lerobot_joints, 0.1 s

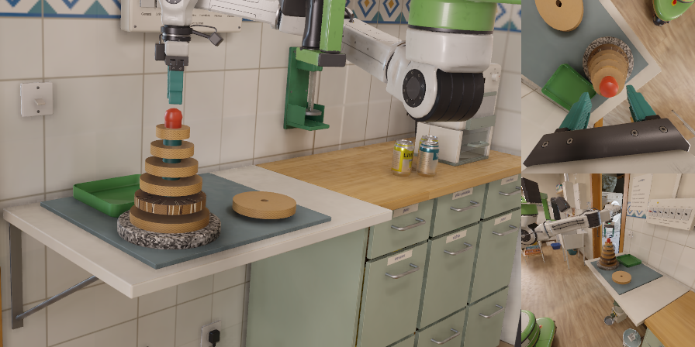R joints -2 101 -89 56 -81 98 160, 837 340 331, -1 0 -100, -98 19 1, 64. Torso joints 513. Base. Camera -682 730 586, 90 -36 -26, -35 -93 7
{"j1.pos": -1.6, "j2.pos": 101.3, "j3.pos": -88.5, "j4.pos": 56.5, "j5.pos": -81.1, "j6.pos": 97.6, "j7.pos": 159.7, "grip.pos": 68, "t1.pos": 513.3, "forward.pos": 0.0, "left.pos": 0.0, "turn_left.pos": 0.0}

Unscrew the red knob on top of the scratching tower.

{"j1.pos": -1.7, "j2.pos": 101.3, "j3.pos": -88.7, "j4.pos": 56.1, "j5.pos": -81.2, "j6.pos": 97.4, "j7.pos": 160.4, "grip.pos": 68, "t1.pos": 513.3, "forward.pos": 0.0, "left.pos": 0.1, "turn_left.pos": 0.0}
